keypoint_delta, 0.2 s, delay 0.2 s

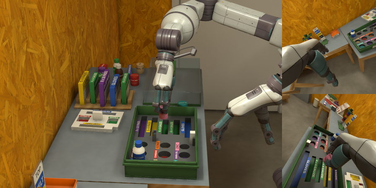R 72 781 1486, 0 100 0, -33 -1 -95, 23, tips 22 34 153, 29 76 155, 5 80 154. L 257 640 1019, 0 100 0, 100 0 5, 119, tips 21 14 152, 30 -130 154, 6 -130 154. Base. Camera 913, -1 44 90, 100 2 0

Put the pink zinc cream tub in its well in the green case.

R550518421487500485513499510t501510498i500494498m500496499 L500500500500500500500500501 B500500500
